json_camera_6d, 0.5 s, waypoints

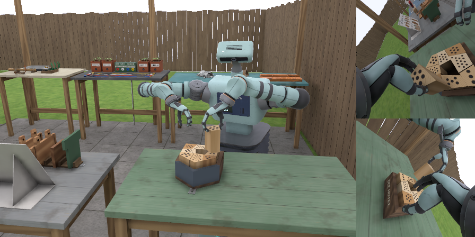R 33 26 1488, 18 98 10, 60 -3 -80, 52, tips 13 7 104, 18 72 105, 3 71 105. L 146 40 1283, 3 95 30, 98 -9 20, 47, tips 13 -9 104, 18 -70 105, 3 -67 105. Base. Camera 1491, -2 -95 -30
{"right": {"position": [0.033, 0.026, 1.488], "rotation": [0.782, -0.199, 0.590, 0.597, -0.030, -0.802], "gripper": 0.052, "thumb": [0.013, 0.007, 0.104], "index": [0.018, 0.072, 0.105], "middle": [0.003, 0.071, 0.105]}, "left": {"position": [0.146, 0.040, 1.283], "rotation": [-0.215, -0.284, 0.934, 0.976, -0.087, 0.198], "gripper": 0.047, "thumb": [0.013, -0.009, 0.104], "index": [0.018, -0.070, 0.105], "middle": [0.003, -0.067, 0.105]}, "base": [0.000, 0.000, 0.000]}

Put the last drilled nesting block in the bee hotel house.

{"right": {"position": [0.032, 0.026, 1.489], "rotation": [0.782, -0.199, 0.590, 0.597, -0.030, -0.802], "gripper": 0.053, "thumb": [0.013, 0.006, 0.104], "index": [0.018, 0.072, 0.105], "middle": [0.003, 0.071, 0.105]}, "left": {"position": [0.105, 0.039, 1.346], "rotation": [0.274, -0.299, 0.914, 0.961, 0.063, -0.268], "gripper": 0.033, "thumb": [0.014, -0.023, 0.103], "index": [0.018, -0.060, 0.104], "middle": [0.003, -0.062, 0.104]}, "base": [0.000, 0.000, 0.000]}
